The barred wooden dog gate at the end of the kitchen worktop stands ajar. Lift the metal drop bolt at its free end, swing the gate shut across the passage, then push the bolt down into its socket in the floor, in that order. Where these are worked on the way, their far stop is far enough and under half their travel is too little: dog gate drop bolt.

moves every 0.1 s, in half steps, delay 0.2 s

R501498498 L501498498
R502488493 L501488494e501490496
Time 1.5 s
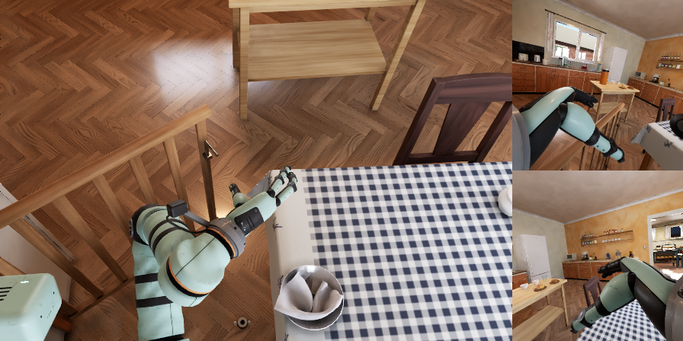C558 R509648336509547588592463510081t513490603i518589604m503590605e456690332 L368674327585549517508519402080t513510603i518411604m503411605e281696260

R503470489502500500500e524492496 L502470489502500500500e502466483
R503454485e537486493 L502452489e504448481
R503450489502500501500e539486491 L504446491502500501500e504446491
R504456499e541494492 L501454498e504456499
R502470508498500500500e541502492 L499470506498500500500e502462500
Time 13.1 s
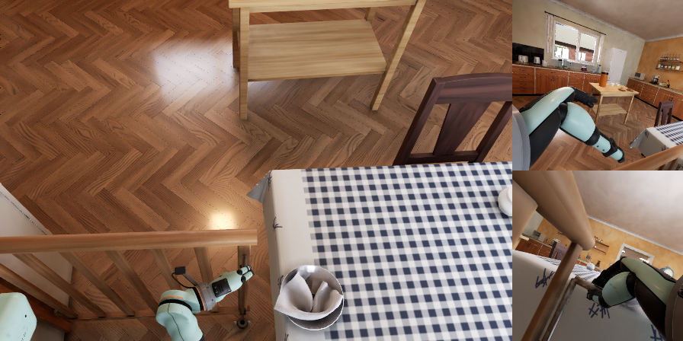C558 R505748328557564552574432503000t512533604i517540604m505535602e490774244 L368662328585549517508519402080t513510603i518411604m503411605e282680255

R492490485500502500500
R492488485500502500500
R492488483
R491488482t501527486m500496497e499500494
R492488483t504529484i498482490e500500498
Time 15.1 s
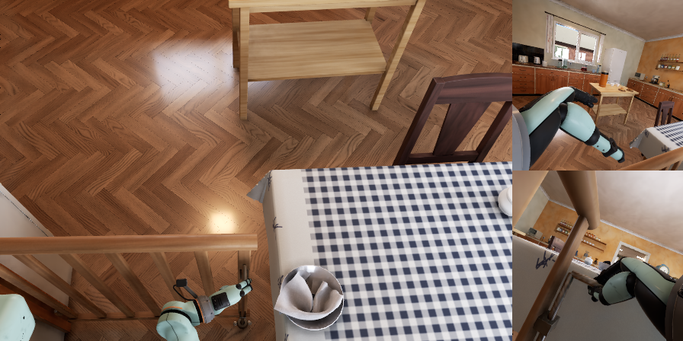C558 R505760323558564551574433501000t514540602i518545606m504532601e493772237 L368662327585549517508519402080t513510603i518411604m503411605e282680255

R498508499t502516492i497479490m500498499
Rt501505498i499492498m500499500
R498504499t500499500i499500500m500501500
Rt500498500i499500499m500502500
R500502500t499497500i499500499m500502500
Rt499497500i500499498m500503500
R500500498t499493501i500503498m500508502
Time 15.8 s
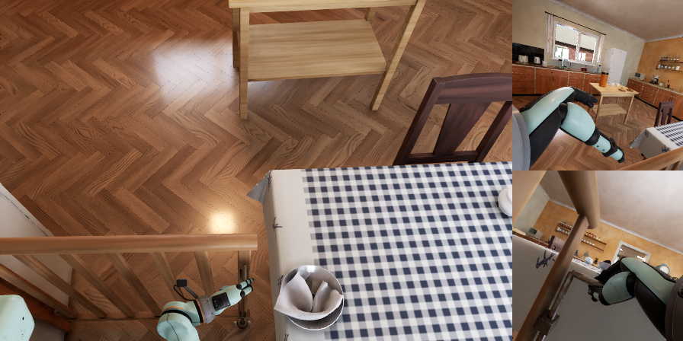C558 R505760323558564551574433501000t514538602i518549607m504533601e494772237 L368662327585549517508519402080t513510603i518411604m503411605e282680255

R496494499t499485502i500509497m500518503
R491484498t498479502i500516498m500527505
R488474495t498476502i500517500m500526503
R488466493t499484501
R491458490t500492501m499510500e481508513
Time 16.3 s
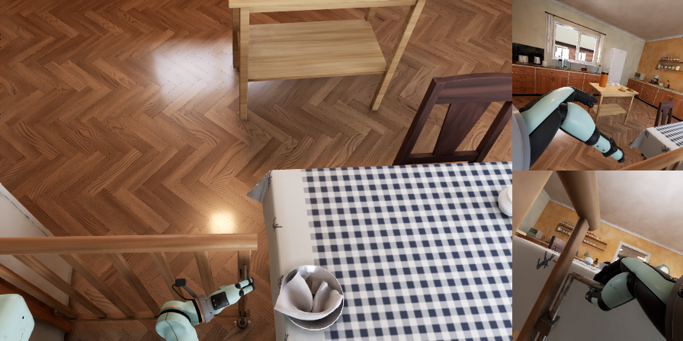C558 R504757323558564551574433501027t513520604i518561604m504558605e491773237 L368662327585549517508519402080t513510603i518411604m503411605e282680255

R497452486e492504516
R503458485t500499500e495502514
R507470488e487504505
R507484494e486504501
R503492497e494500501
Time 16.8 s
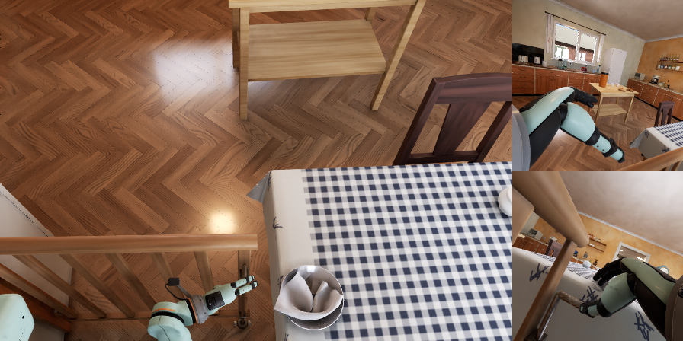C558 R503747320557564551574433501043t513511605i518567605m503567605e487774240 L368662327585549517508519402080t513510603i518411604m503411605e282680255

hold
hold
hold
hold
R485496489501502496500e473504492
R466494477502504491500e450504479
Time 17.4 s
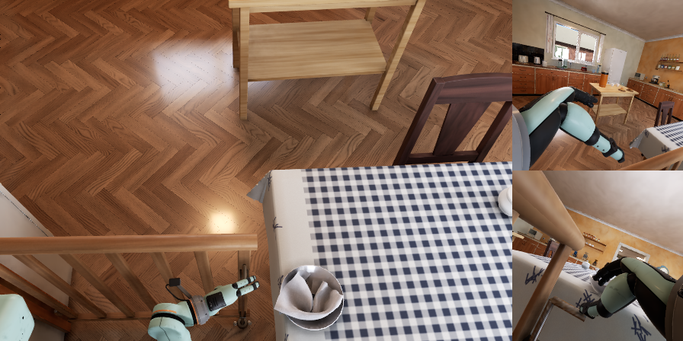C558 R503746320558564551574433501044t512511605i518567605m503568605e486774239 L368662327585549517508519402080t513510603i518411604m503411605e282680255

R456492470502504491500
R453492466502504491500
R460494471502504491500
R471496480502504493500
R485498489
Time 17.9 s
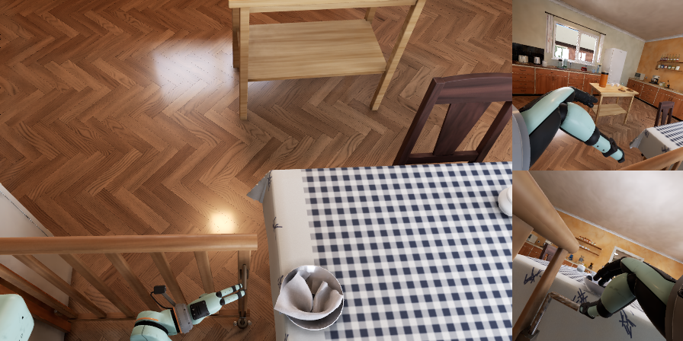C558 R493744313564559549569427498044t512511605i518567605m503568605e473774232 L368662327585549517508519402080t513510603i518411604m503411605e282680255

hold
hold
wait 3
R503496497
hold
R501498498
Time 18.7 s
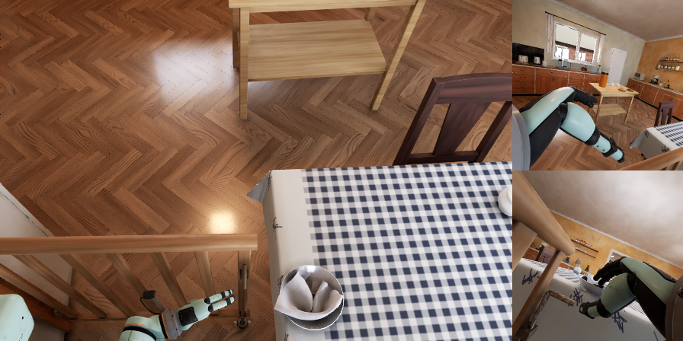C558 R490744311566557549567426496044t512511605i518567605m503568605e471774230 L368662327585549517508519402080t513510603i518411604m503411605e282680255

hold
hold
hold
hold
hold
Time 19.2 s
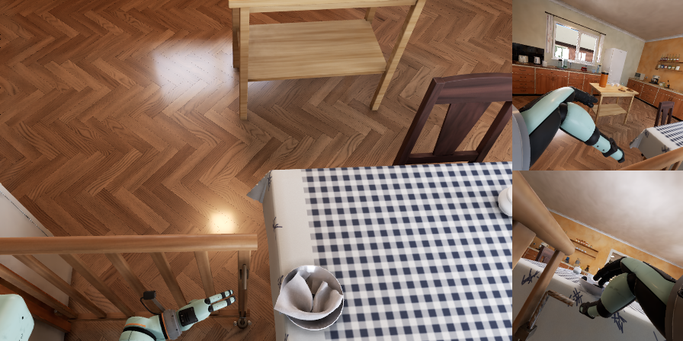C558 R490744311566557549567426496044t512511605i518567605m503568605e471774230 L368662327585549517508519402080t513510603i518411604m503411605e282680255

hold
hold
hold
hold
hold
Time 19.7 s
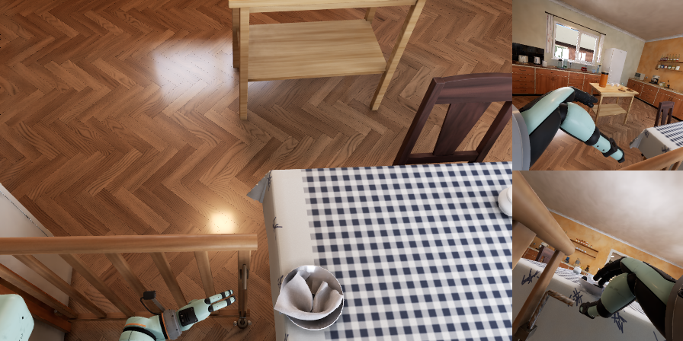C558 R490744311566557549567426496044t512511605i518567605m503568605e471774230 L368662327585549517508519402080t513510603i518411604m503411605e282680255

done
